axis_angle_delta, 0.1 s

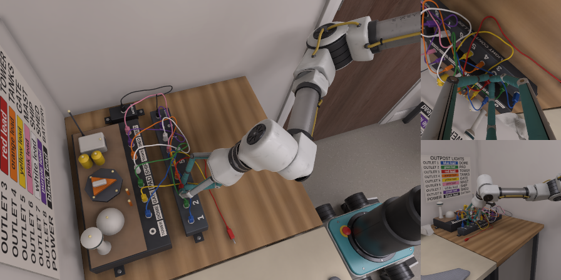R 689 -247 68, 53 -21 -82, -4 96 -27, 4, tips 0 -11 199, 2 1 198, -9 7 199. Base. Camera 756 39 802, -20 -47 -86, -95 32 5

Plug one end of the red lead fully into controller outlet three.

position: 0.0 0.1 -0.1; gripper: 0.0; thumb: 0.0 0.9 -0.3; index: -0.7 -0.5 -0.3; middle: 1.2 -0.9 -0.5
base: 0.0 0.0 0.0
